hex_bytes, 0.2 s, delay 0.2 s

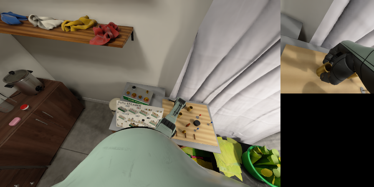R 416 928 536, 0 100 0, 60 0 80, 30, tips 19 30 149, 31 78 151, 8 79 151, -13 48 79. Base. Camera 1767, 2 80 60, 100 -2 0

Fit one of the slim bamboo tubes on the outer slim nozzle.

82E7EE75C800800800E4C7FB7F48048008008008008008008008017E6800800800
